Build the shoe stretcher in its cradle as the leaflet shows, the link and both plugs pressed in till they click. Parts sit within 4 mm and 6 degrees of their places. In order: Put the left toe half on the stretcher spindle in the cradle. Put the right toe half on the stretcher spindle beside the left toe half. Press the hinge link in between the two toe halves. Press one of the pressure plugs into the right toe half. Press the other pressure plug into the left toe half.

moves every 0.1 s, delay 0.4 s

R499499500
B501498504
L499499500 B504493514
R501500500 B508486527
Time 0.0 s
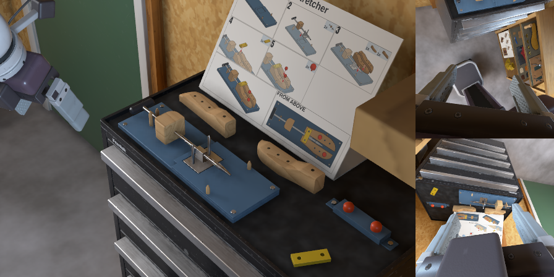C539 R442646444525590535412507547094e376549436 L398649518538590478520469407094e331550507

B512479540
B516474552
B519469562
B522466569
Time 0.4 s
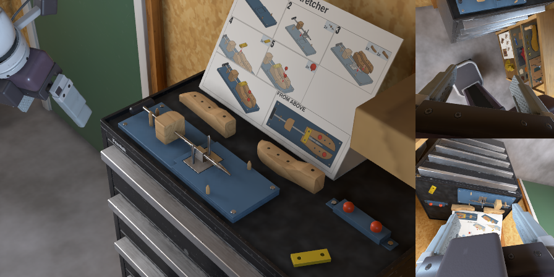C539 R443645447525590536411507544094e378549437 L398648519539590479522469407094e332550507

B524464574
B524463576
B523463575
B522465571
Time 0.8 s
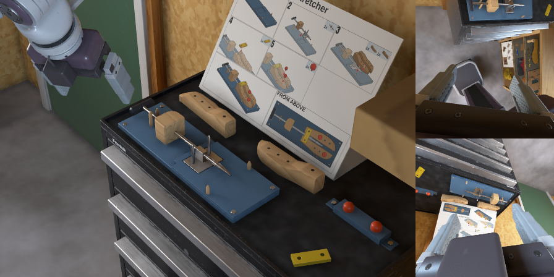C539 R455645458520590539405507531094e392549440 L401648524541590485535469411094e337550502

B521467565
B518472556
B514477545
B509484533
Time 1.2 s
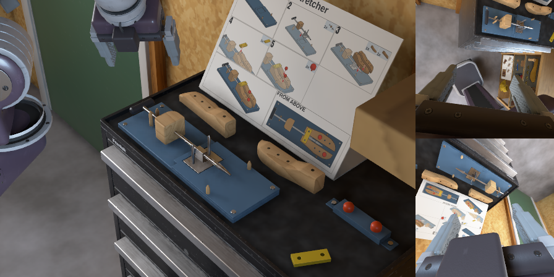C539 R471646481510590542401507510094e413549449 L403649533543590494553469421094e345550497

B505490520
hold
hold
hold
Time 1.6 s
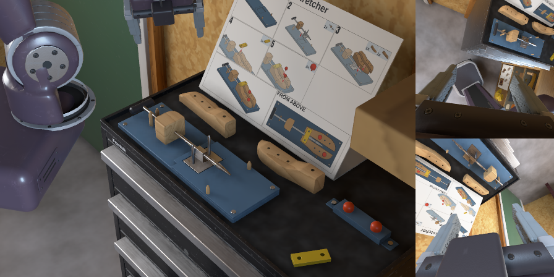C539 R480646502502590543401507491094e427549459 L404649541544590502567469432094e352550495

hold
hold
R511509502496497500493
R521518503492493500483
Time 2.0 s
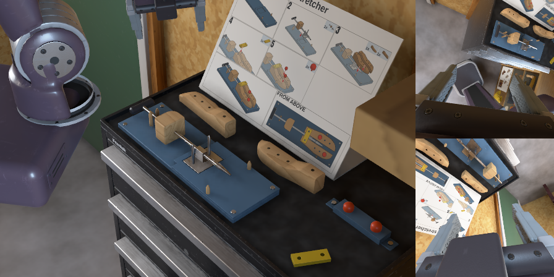C539 R480645504501590543401507489094e430549461 L403648541544590503568469434094e353550495

R530527505489490499500
R537533505488488498492
R541535506487488497500
R542535506486488496493
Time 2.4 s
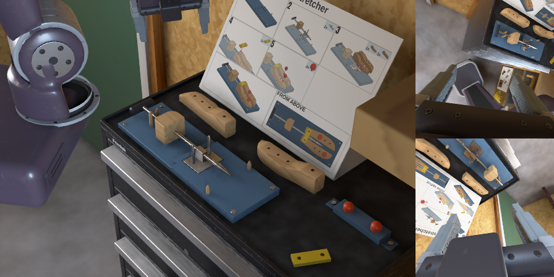C539 R483648504500592540401506486080e433548462 L403648541544590503568469434094e354550495

R541535506487487495500
R541535506488487494496
R541535505488487493500
R541534505487487493497
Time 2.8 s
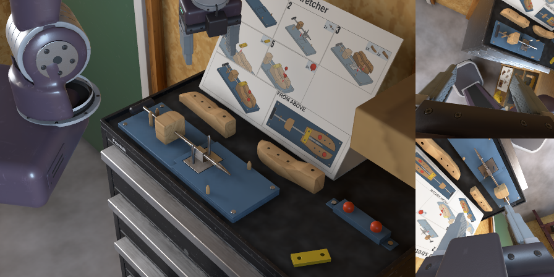C539 R497660506496597525405504470069e458551473 L403648541544590504568469434094e354550495

R540534504487487492500
R539534503488487491500
R538535501489487491500
R536535499490488491500
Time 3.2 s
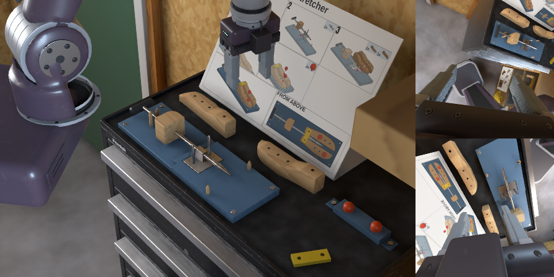C539 R517677509500600503414502450055e478563486 L403649541544590503568469434094e354550495

R528530497493491493500
R518523495496494495500
R509512495
hold
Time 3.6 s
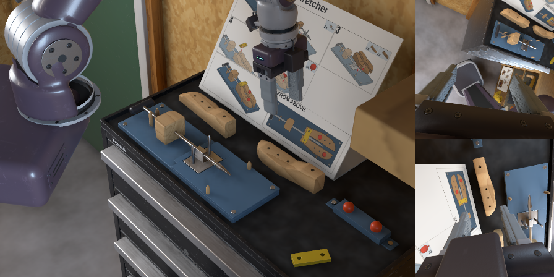C539 R534692510512598486425499434055e491578496 L403649541544590503568469434094e353550495

hold
R499499500
R499501498
R500509488
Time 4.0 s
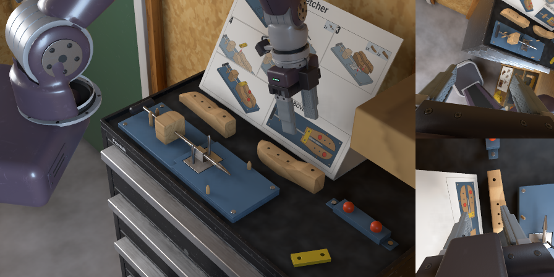C539 R541701508518597482430499429055e497588499 L403649541544590503568469434094e353550495

R501519478500501499500
R503526472
R504529471500501499500
R504527477
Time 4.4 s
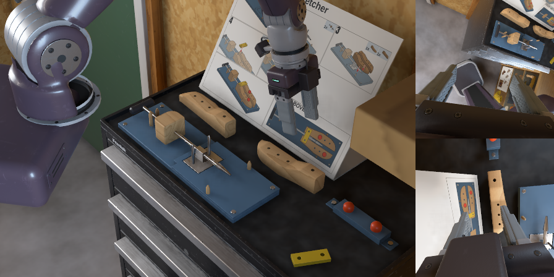C539 R542702508518597482430500429055e497589499 L403649541544590503568469434094e353550495

R505522484
R504514491
R502508495
R501503497
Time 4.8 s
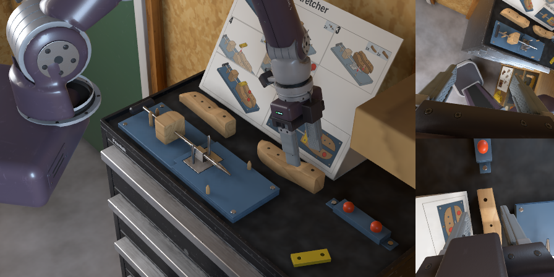C539 R543714496519596481429500430055e502596495 L403649541544590503568469434094e354550495

hold
hold
R499499500500500500489
hold
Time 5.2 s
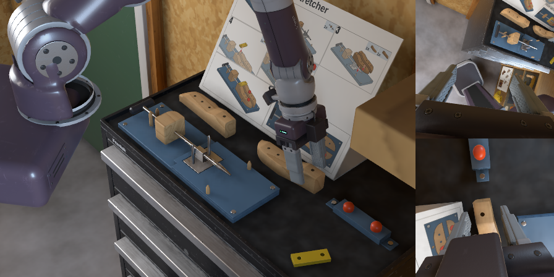C539 R545720493519596481429500430055e506602492 L403649541544590503568469434094e353550495

hold
hold
R499498499501500500460
R499498499501500500460
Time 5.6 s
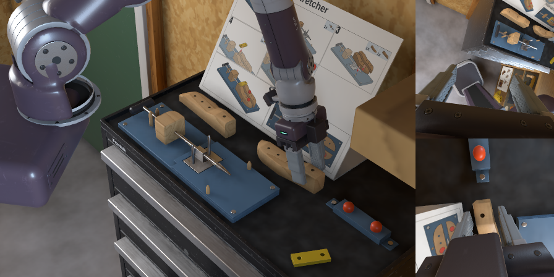C539 R545720493519596481429500430047e506602492 L403649541544590503568469434094e353550495

R499499499500500500490
R498499499500500500490
R498498499500500500490
hold
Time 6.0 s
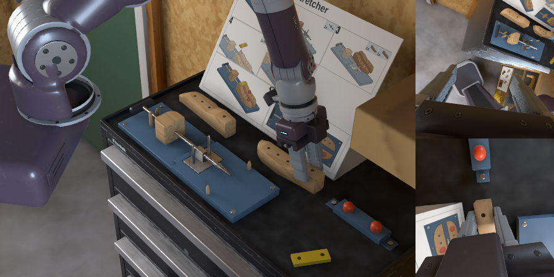C539 R545720493519597482429501430032e506602492 L403649541544590503568469434094e353550495

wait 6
R498498499
R497497499
hold
hold
hold
R499494500
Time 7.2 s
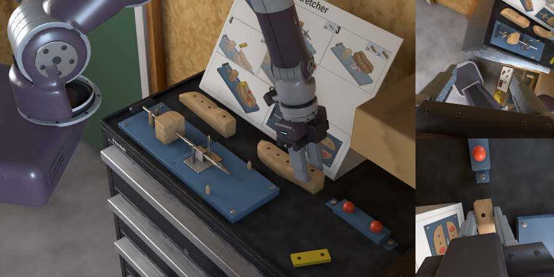C539 R545720493519596481429500430032e506602492 L403649541544590503568469434094e353550495

R499487500
R497479500500495500500
R494473501500488500500
R492473503500481500500
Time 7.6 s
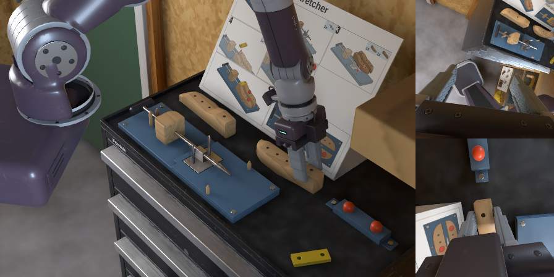C539 R545719493519596481429500430032e506602492 L403649541544590503568469434094e353550495

R490477503500475500500
R488482504500473500500
R488485504500473500500
R487488505500472500500
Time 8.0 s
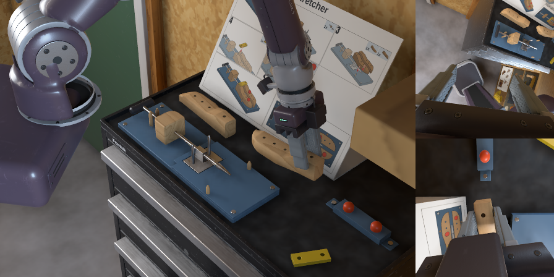C539 R544710494521596484438501422032e503595491 L403649541544590503568469434094e354550495

R486490505501472501500
R486491505501472501500
R486492505500472500500
R485493505500473500500
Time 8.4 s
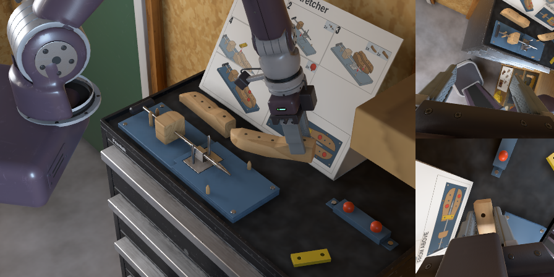C539 R540703496526596493474500404032e498586489 L403649541544590503568469434094e354550495

R484494505500473500500
R483495505501472500500
R483495505501472500500
R483496506500473500500
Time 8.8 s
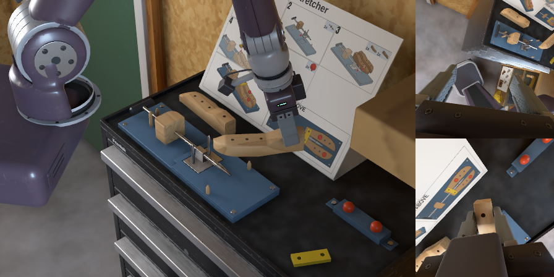C539 R535700498526596504516500401032e494581486 L403649541544590503568469434094e354550495

R482498506500473501500
R481498506500472501500e496499497 Le500499500
R481499505500472500500e495500497
R480499505500473500500
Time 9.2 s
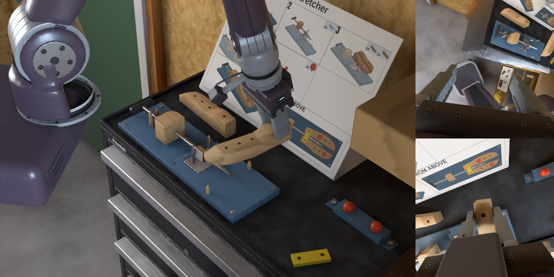C539 R528698501522596515554500416032e491578484 L403649541544590503568469434094e354550495

R480499505500473500500
R481500505501473500500
R481500505501472500500
R480500505500472500500
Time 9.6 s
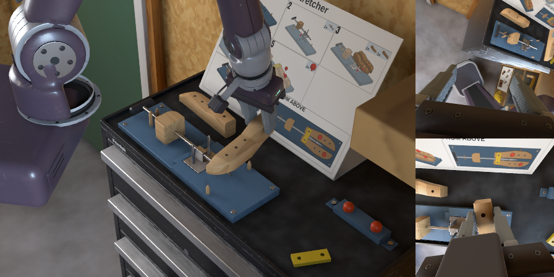C539 R521698504514596522584500445032e489577483 L403648541544590503568469434094e354549495

R480500504500473500500
R481499504500473500500
R481499504500472500500
R482499504500472501500
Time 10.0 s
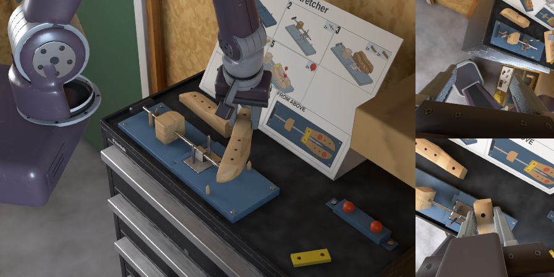C539 R513698506504596527599500484032e489577483 L403649541544590503568469434094e354549495

R482499503500473500500
R482500503500473500500
R483500503500474500500
R486501502500479500500
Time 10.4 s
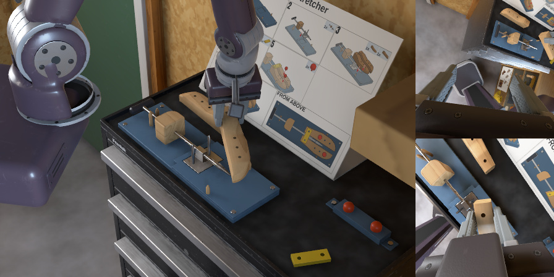C539 R506698508493596526597500526032e489577485 L403649541544590503568469434094e354549495

R490502501500485500500
R494501500500492500500
hold
hold
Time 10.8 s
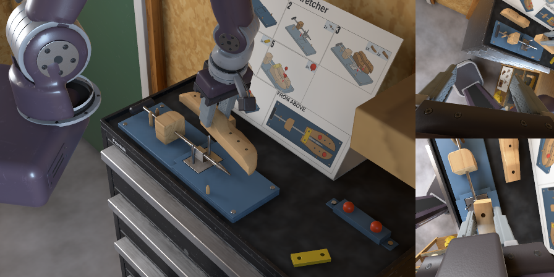C539 R499699510483596521579501561032e489577488 L403649541544590503568469434094e354549495

hold
R501500500499500499500
R502502501
R502505501499499499500
R501507500
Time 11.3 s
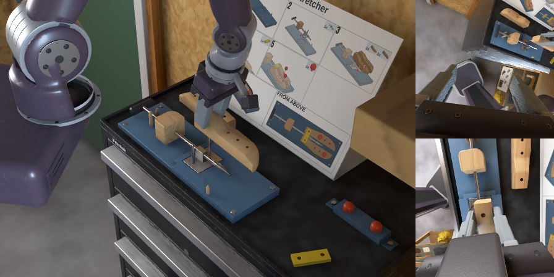C539 R497699510481596519573501569032e489578490 L403649541544590503568469434094e354549495

R500507499
R499506499
R499506499
R498507499
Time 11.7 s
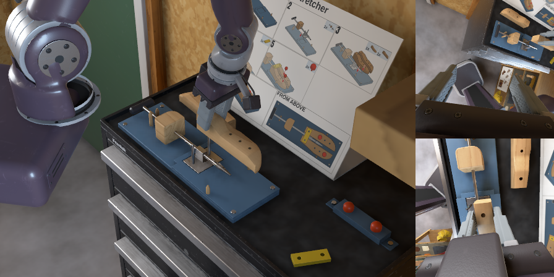C539 R499701511482597517572501569032e490579491 L403649541544590503568469434094e354549495

R499511499
R499514500
R499515499
R499514499
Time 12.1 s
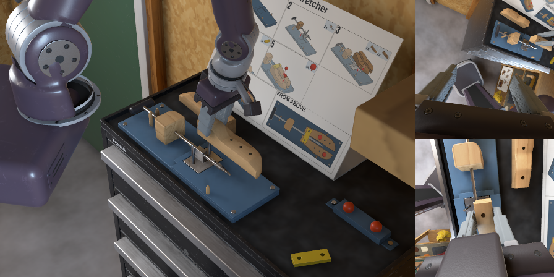C539 R499704511482597517572501569032e492582492 L403649541544590503568469434094e354549495

R499513499e500514500 Le501500500
R499510499
R499506499
R499503499
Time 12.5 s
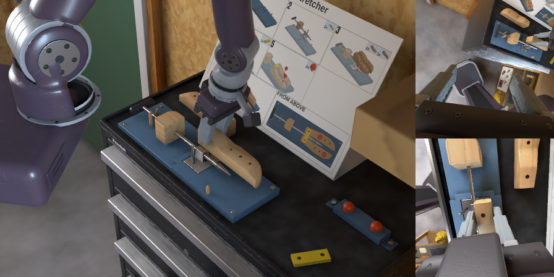C539 R499711511481597517572501570032e494588493 L403649541544590503568469434094e354549495

hold
hold
R499500499500500500510
R499500499500500500509
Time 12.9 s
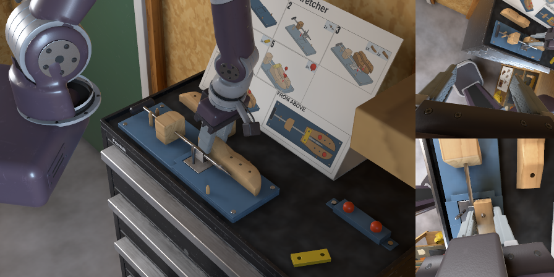C539 R499716511482597517572501569032e495593493 L403649541544590503568469434094e354549495

hold
hold
hold
hold
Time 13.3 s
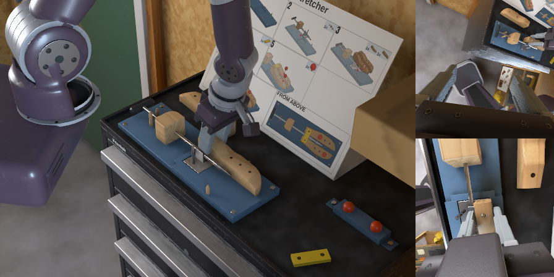C539 R499716511482597517572501569042e495593493 L403649541544590503568469434094e354549495

R498493500
R498486500
R498480499
R499477499500500500503
R501478502500501500500
R505483506500502500506
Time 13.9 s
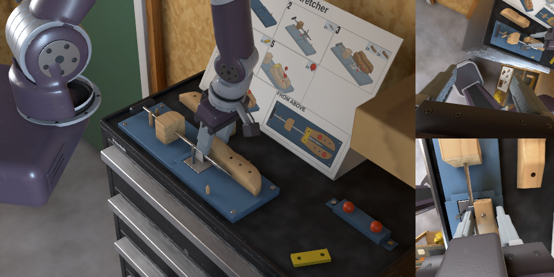C539 R499715511482597517572501569041e494592493 L403649541544590503568469434094e354549495

R513493515499503500500
R519501523499505499503
R523500528499506499500
R522496530499506498500
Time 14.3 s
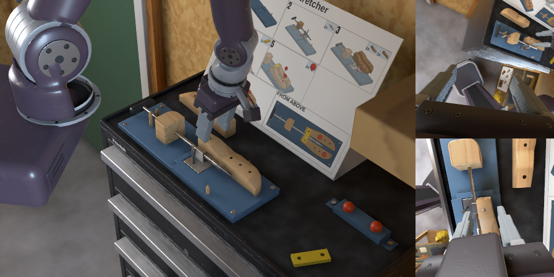C539 R499707511483597518573500569044e492585492 L403649541544590503568469434094e354549495

R513499525500505498500
R504505517
R499504509
R499501502
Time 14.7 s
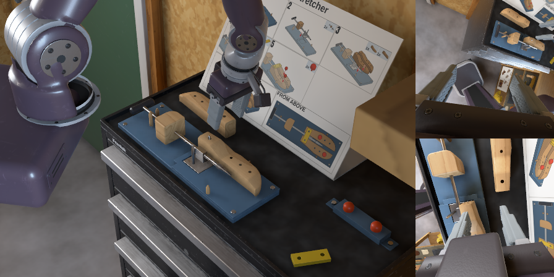C539 R507705520485597517577501564053e493585497 L403649541544590503568469434094e354549495

hold
hold
R495512506
R490525513
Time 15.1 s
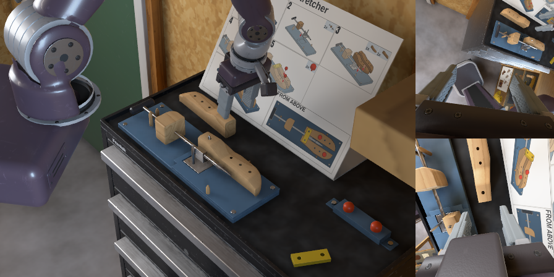C539 R511706528487598518580500560053e493588501 L403649541544590503568469434094e354549495

R489528514500500501500
R491524512
R492516508
R494509504
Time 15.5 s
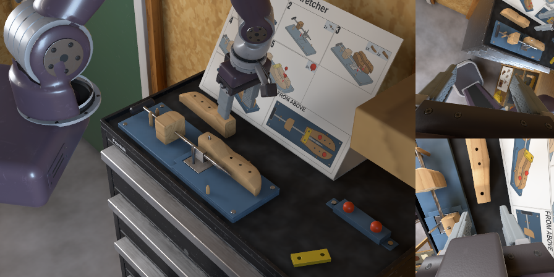C539 R510708530487597518580499560053e494590502 L403649541544590503568469434094e354549495

R496503501
R498500500
hold
R500499500500500500490
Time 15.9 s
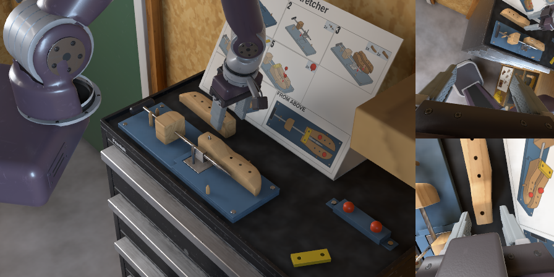C539 R507719535486597517580501561053e494599508 L403649542544590503568469434094e354549495

hold
R499499499
hold
hold
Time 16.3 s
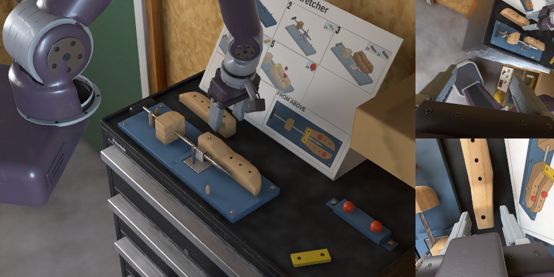C539 R506720535486597518580500561053e494600509 L403649541544590503568469434094e354549495

hold
R499499499500500499460
R499499499500500499460
R499499499500500500464
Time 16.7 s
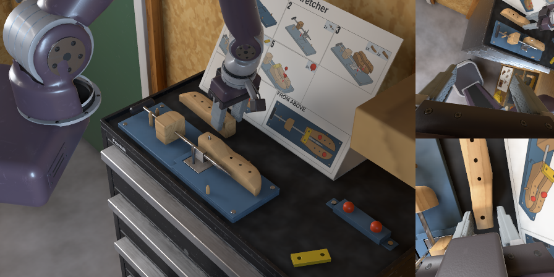C539 R506720536486597518580501561043e494600509 L403649541544590503568469434094e354549495

hold
hold
hold
hold
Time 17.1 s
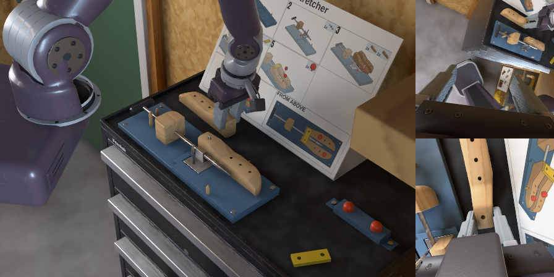C539 R506720535486597518580500561031e494600509 L403649541544590503568469434094e354549495

hold
R499493499
R498486499500501500500
R497474497501504500500
R495464494501508500500
R492462489500515500500
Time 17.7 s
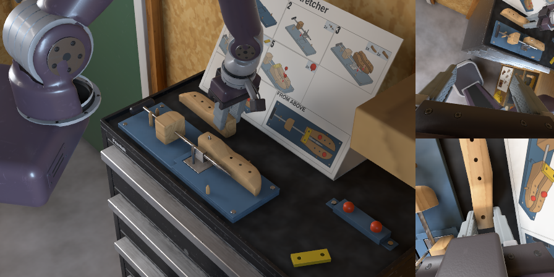C539 R506720535486597518580500561031e494600509 L403649541544590503568469434094e354549495

R489467485499522501500
R489475485500526501500
R491481486500528501500
R491487487500528501500
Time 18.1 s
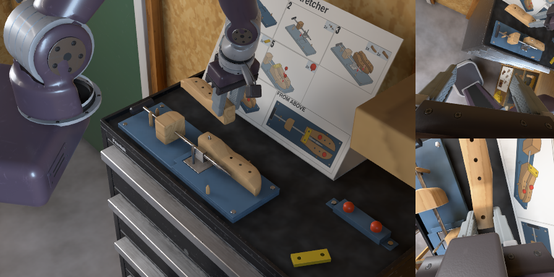C539 R505709534489597520585499553031e491591506 L403649541544590503568469434094e354549495

R492490488500528501500
R492492489500527500500
R492493489499527500500
R493495489499528500500
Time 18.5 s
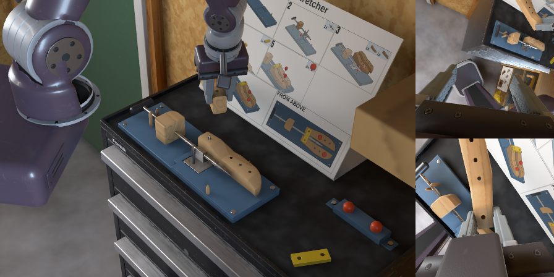C539 R502699529496597522598499522031e485579500 L403649541544590503568469434094e354549495

R494496489500528501500
R494497490501527501500
R495497490500527500500
R495498490500527500500
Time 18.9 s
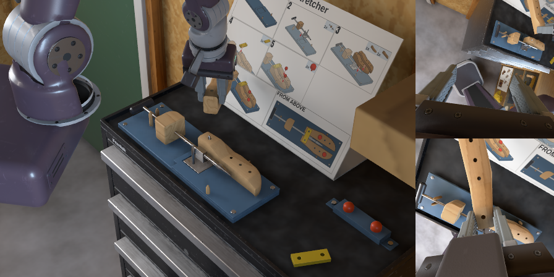C539 R499696524505597522598499480031e478575497 L403649541544590503568469434094e354549495

R494498490500527500500
R495499491500528500500
R495499491500528500500
R495500491500527500500
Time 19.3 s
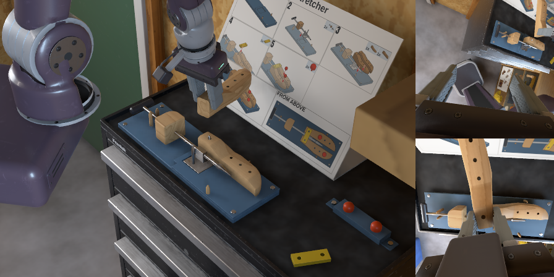C539 R497695519514597517578500437031e472574494 L403649541544590503568469434094e354549495

R495500492500527500500e493501500
R495501492500527500500e496501503
R495501492500527500500
R495501492500528500500
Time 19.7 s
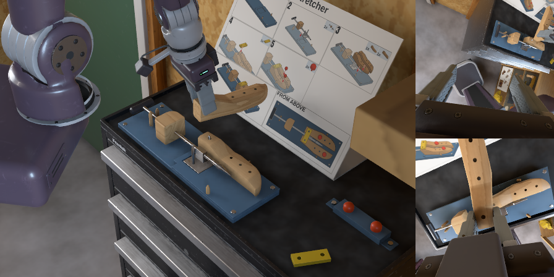C539 R495695515520597510545500411031e466574492 L403649541544590503568469434094e354549495

R495501492500528500500
R495501492500527500500
R495502492500527500500
R495502492500527500500
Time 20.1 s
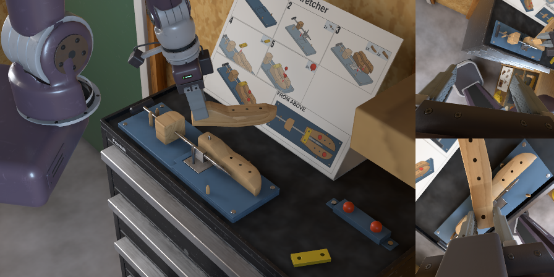C539 R493696512523597501505500400031e464575493 L403649541544590503568469434094e354549495

R495502492500527499500
R495503493500527499500
R495504494500526500500
R496504494500521500500
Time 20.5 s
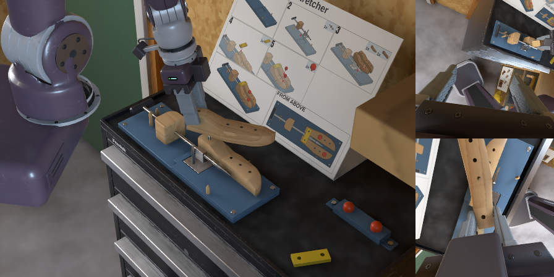C539 R491697509521597491464499407031e463577494 L403649541544590503568469434094e354549495

R497504495500515499500
R498502498500508499500
hold
R499498499500500500500
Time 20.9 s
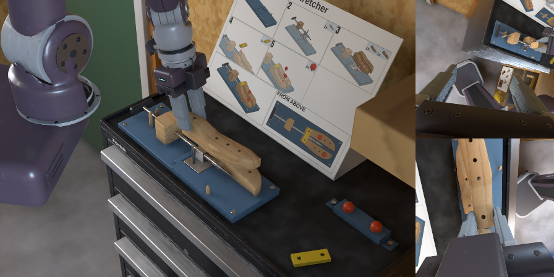C539 R489699506517597485434499425031e463579495 L403649541544590503568469434094e354549495

hold
hold
hold
hold
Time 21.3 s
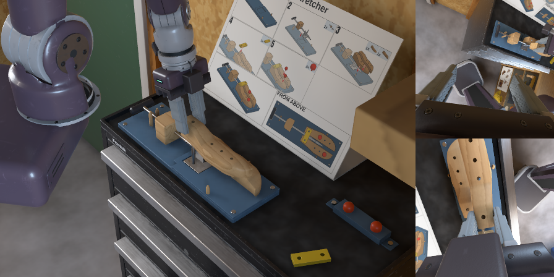C539 R489700505515597482424500435031e464580496 L403649541544590503568469434094e354549495

hold
R500500499
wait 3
R498499499500501499500
R497501498499502499500
R498503498499502499500
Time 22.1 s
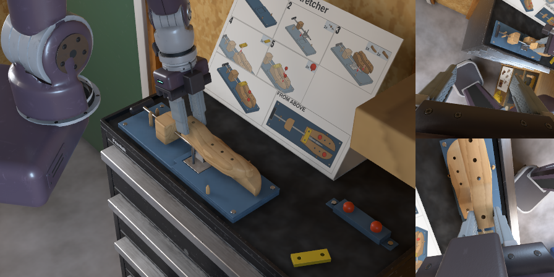C539 R489701505515597482424500435031e464580495 L403649541544590503568469434094e354549495

R498504499499502499500
R498505500
R499505499
R499506499
R499508499
